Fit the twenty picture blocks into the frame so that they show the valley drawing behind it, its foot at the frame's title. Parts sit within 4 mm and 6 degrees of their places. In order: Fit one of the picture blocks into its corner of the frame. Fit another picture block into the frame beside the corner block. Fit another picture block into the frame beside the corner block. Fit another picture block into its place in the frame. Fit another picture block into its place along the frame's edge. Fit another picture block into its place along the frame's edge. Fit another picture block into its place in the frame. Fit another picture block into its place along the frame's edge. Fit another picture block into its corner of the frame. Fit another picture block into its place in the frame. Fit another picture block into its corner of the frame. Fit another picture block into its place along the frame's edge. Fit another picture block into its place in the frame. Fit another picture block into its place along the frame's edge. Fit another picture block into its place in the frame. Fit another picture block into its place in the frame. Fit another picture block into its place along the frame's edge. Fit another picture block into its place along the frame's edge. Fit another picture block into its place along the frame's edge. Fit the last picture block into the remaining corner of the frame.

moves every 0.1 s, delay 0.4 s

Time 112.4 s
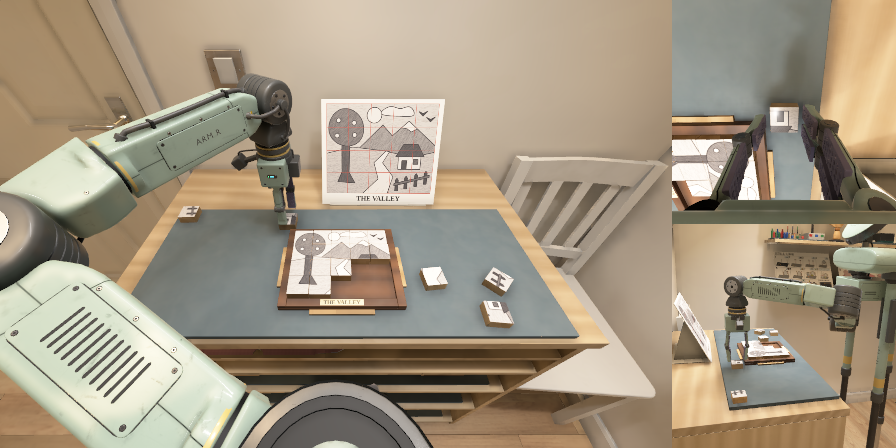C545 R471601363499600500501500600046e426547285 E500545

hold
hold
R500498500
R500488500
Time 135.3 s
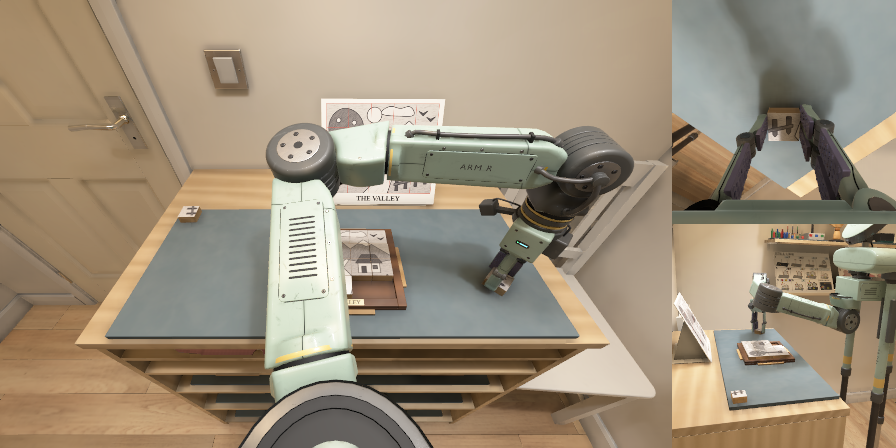C545 R580604322500600500571500570039e490552332 E500545

R456498495500453500500e457498488
R455500495499451500500e456502486
R455500495499450500500e455495479
R455500495499450501500e456501479
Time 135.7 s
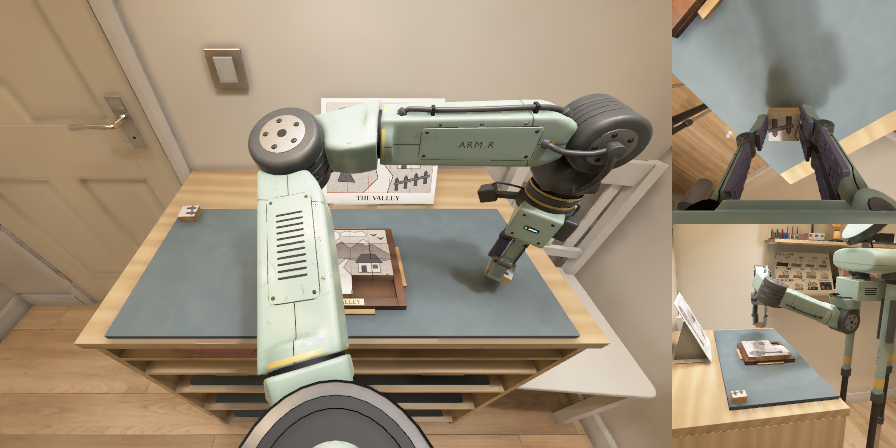C545 R574595321500600500555500584039e485545329 E500545

R455501495499449501500e457503477
R455502495499450500500e456496469
R454502494500450501500e456498467
R455502494500450501500e459504467
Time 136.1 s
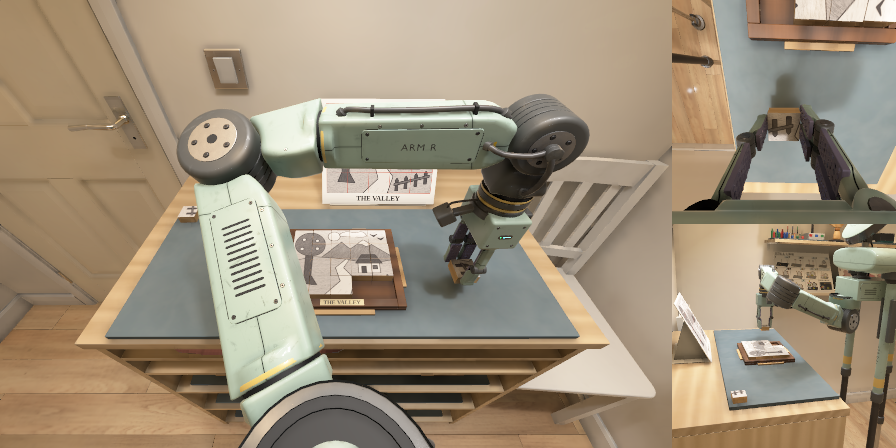C545 R558595319501600501497499600039e466544321 E500545

R456503495499451500500
R460503496499455500500
R469502496500465501500
R480502498500478501500
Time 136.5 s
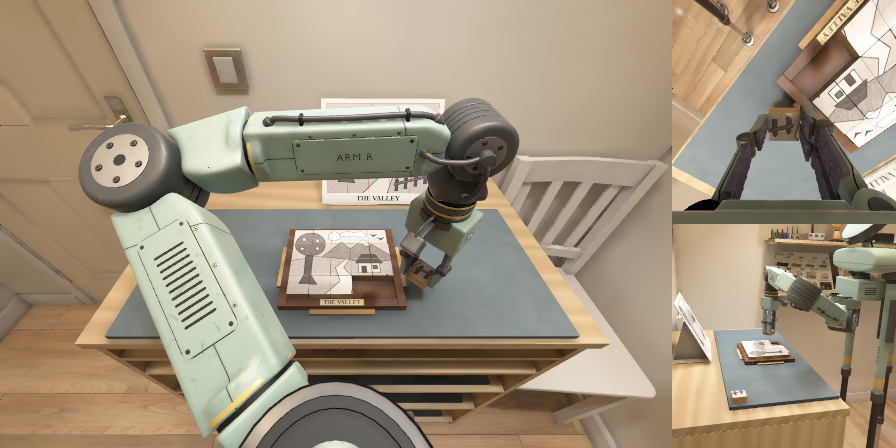C545 R539595317501600501431500573039e447544309 E500545

R491501500500489500500
hold
hold
hold
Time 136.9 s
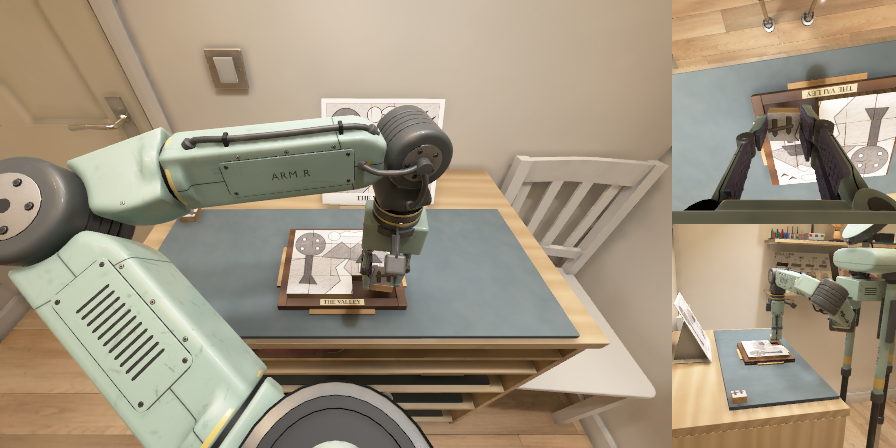C545 R522596315500600500401500514039e433543294 E500545

hold
R500506500
R500511500
R500511501
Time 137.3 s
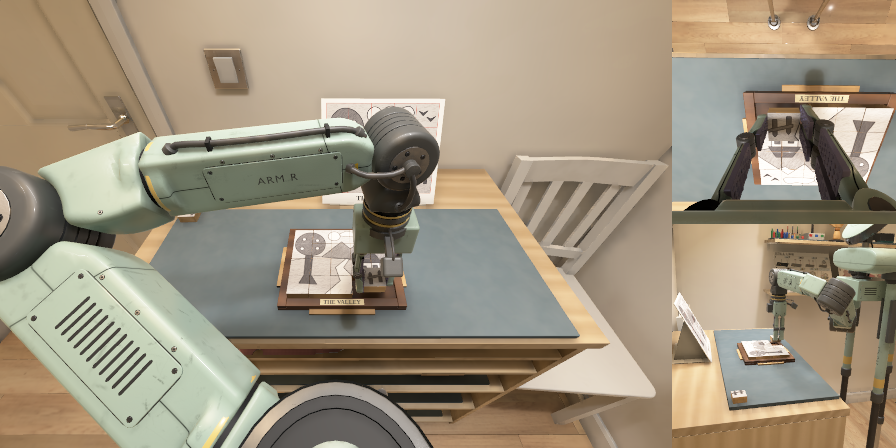C545 R518597315500600500400500499039e431543291 E500545

R500507502
R500507502
R500508501
R500507500
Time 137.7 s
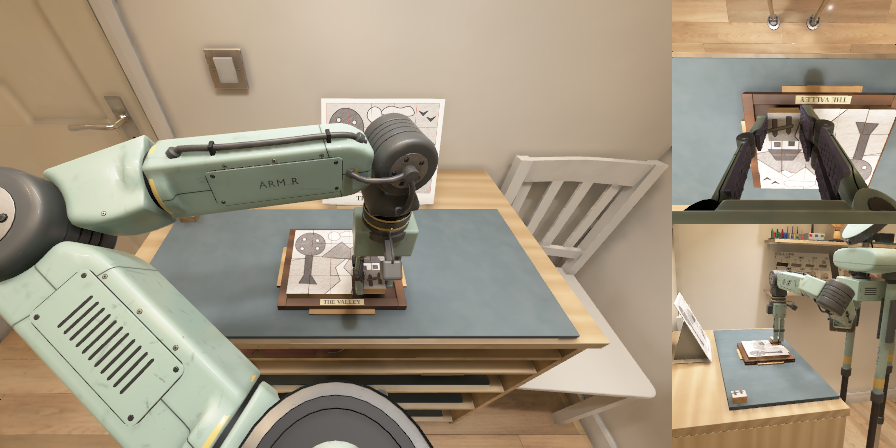C545 R518599315500600500400500499039e431544291 E500545

R500506500500500500510
R500504500500500500507
hold
hold
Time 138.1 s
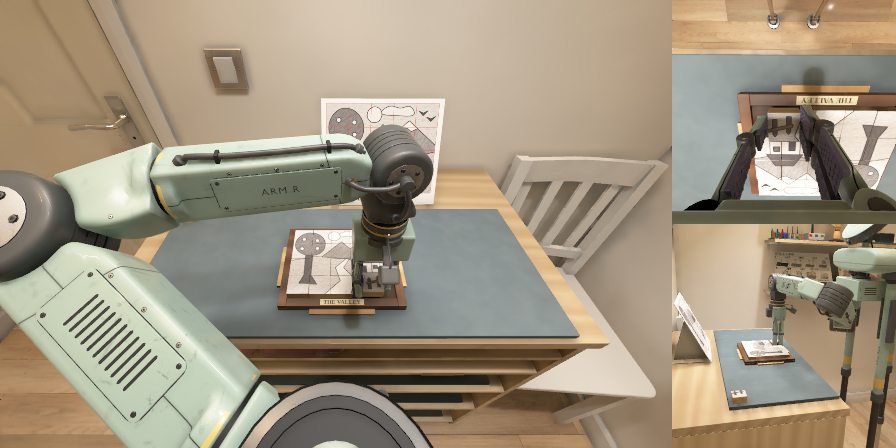C545 R518602315500600500400500499039e431545292 E500545

R500499500500500502500
R502496500500500509500e516492518
R502493500500500514500e527486526
R498494500500500512500e519489517
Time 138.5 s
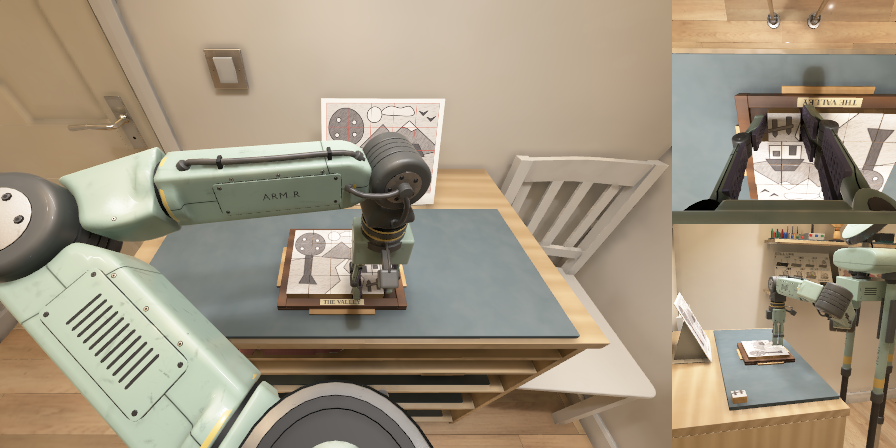C545 R518604315500600500400500500046e431546292 E500545

R492497500e502496500
R488500500
R487500501
R492500501
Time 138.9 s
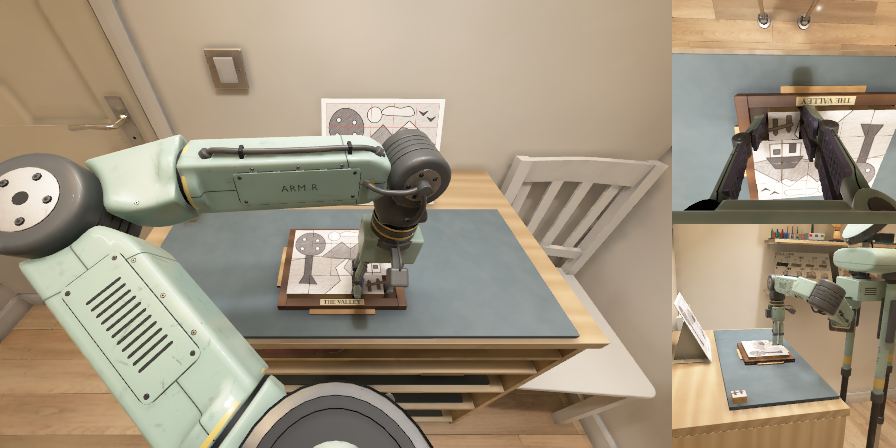C545 R519603315492600500400492500046e437543298 E500545

R497500500
hold
hold
R503494500
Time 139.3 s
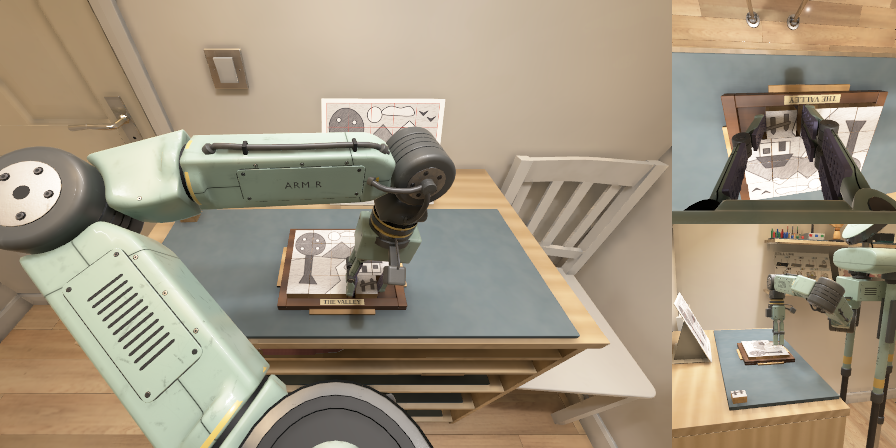C545 R515602315485599500401485499046e435543297 E500545

R504489501500501500500
R496488505500504500500
R484491509499507499500
R466495518499514498500e475522479
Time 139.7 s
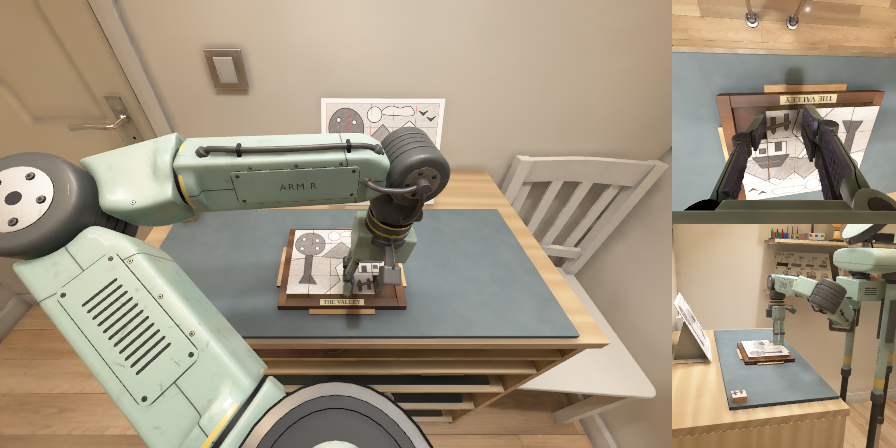C545 R514602315485599500401485499046e435543296 E500545

R453498525500520498500e470518464
R444500529500523498500e470513454
R441500529500524498500e476510454
R440500530499525498500e482505458
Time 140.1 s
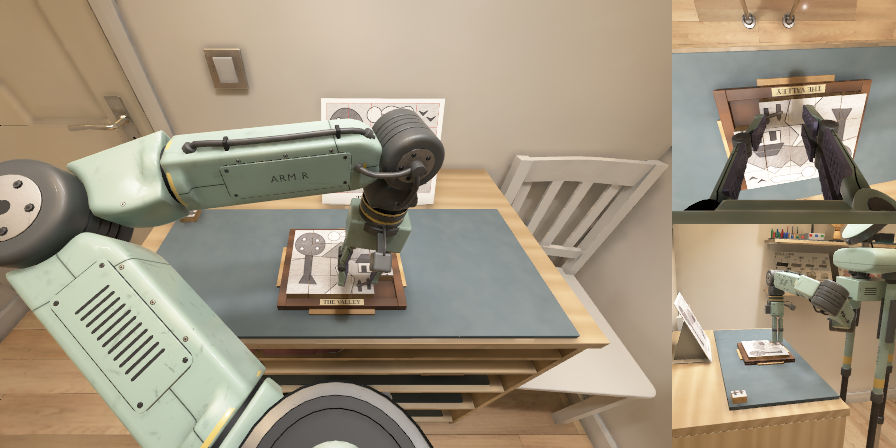C545 R510597318486599501401486507046e433544295 E500545

R439500532499525499500e486507466
R439500532500525499500e491503472
R441500531500525499500e493505480
R440500531499525499500e495508490
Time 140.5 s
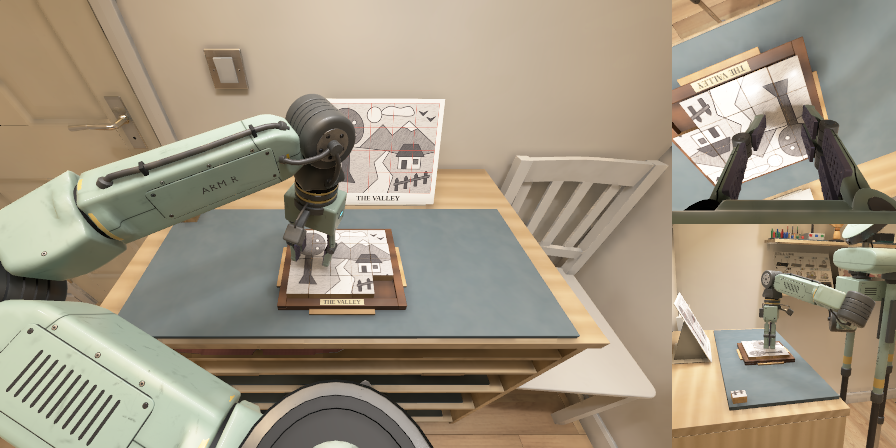C545 R490597328490599504407490535046e421551278 E500545

R439502531499525499500e497511499
R439502532499525500500e500500501
R440502531499525500500e502498507
R440502531499525500500e503503515
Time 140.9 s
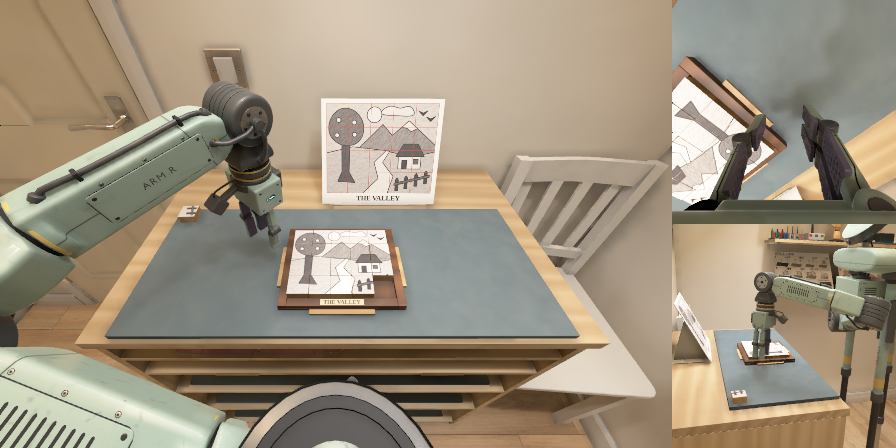C545 R462597343495600505428493569046e417554266 E500545

R439503532499525500500e504509522
R442503531499524500500e507506527
R446502529499523501500e510503530
R458502522499517502500
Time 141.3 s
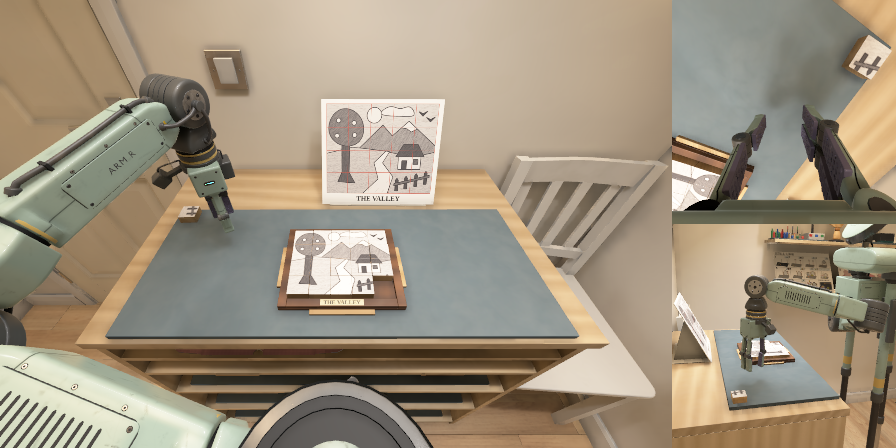C545 R440598354499600503453496588046e417556267 E500545

R474501514500511502500
R487500508500506501500
hold
hold
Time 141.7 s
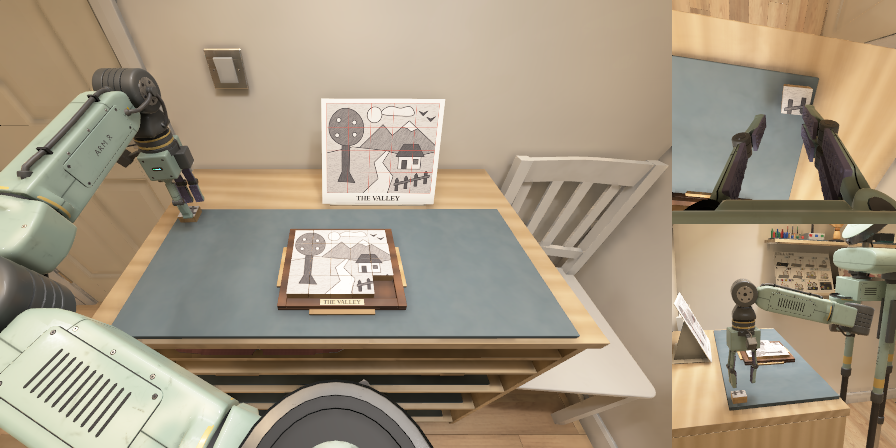C545 R416599366501600501486500599046e419558278 E500545

hold
hold
hold
hold
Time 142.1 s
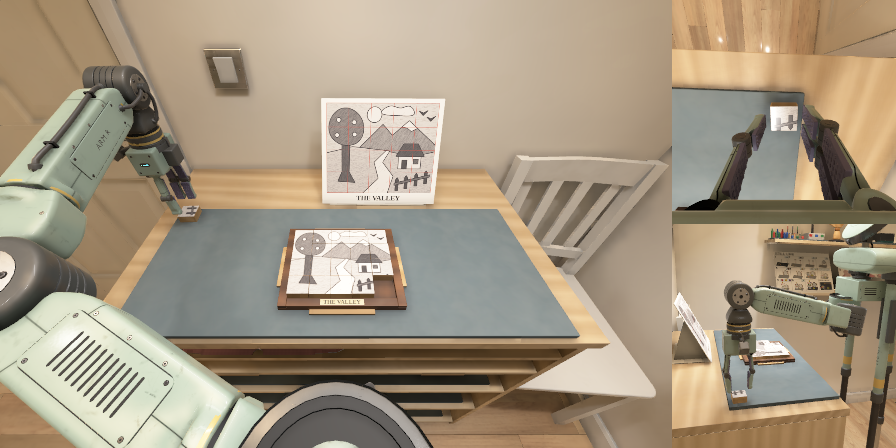C545 R409599370501600500496500600046e421559283 E500545

R501500501
hold
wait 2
R500506499
R500511499
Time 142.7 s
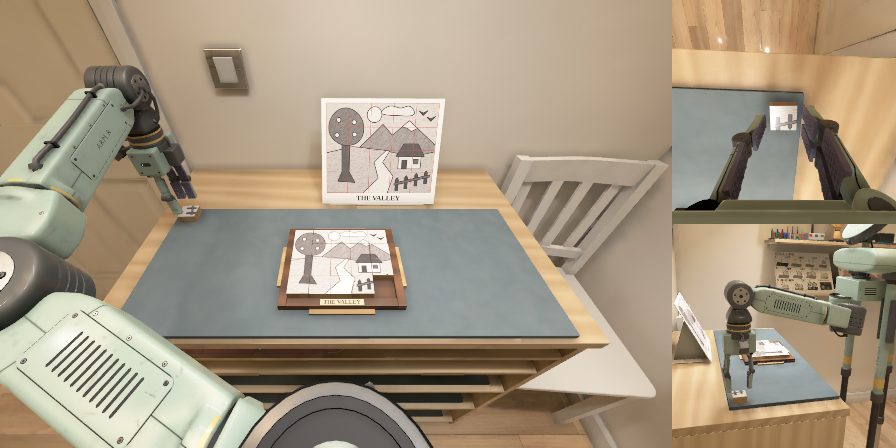C545 R409599370500600500496500600046e421559283 E500545

R500514499
R500512500
R500507500
R500502500500500500485
hold
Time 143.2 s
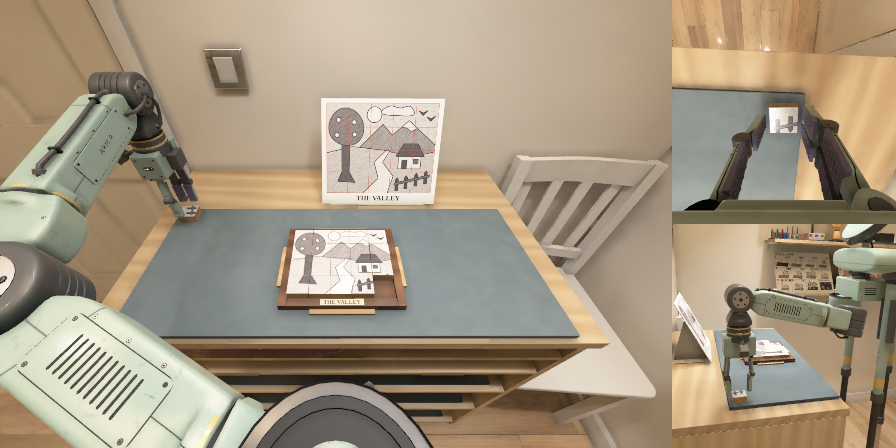C545 R409602370500600500496500600046e421560282 E500545

hold
hold
hold
hold
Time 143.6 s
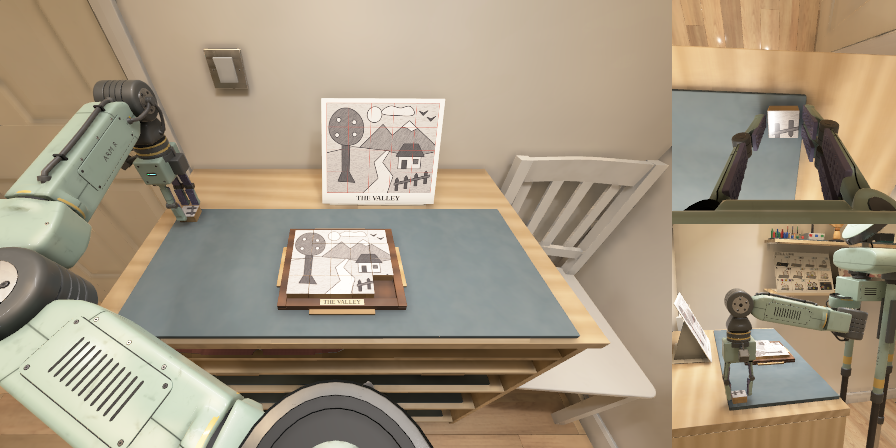C545 R409604370500600500496500600045e420562282 E500545

hold
hold
R500498500
R500488500
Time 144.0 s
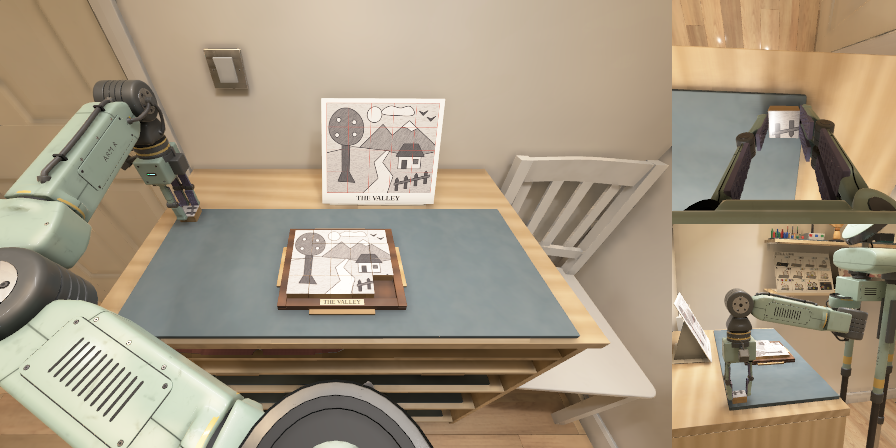C545 R409604370500600500496500600039e420562282 E500545

R501476499e504485501
R508473496500497500500
R517478492500493500500
R533487485500487500500
R546494478500482500500e492495476
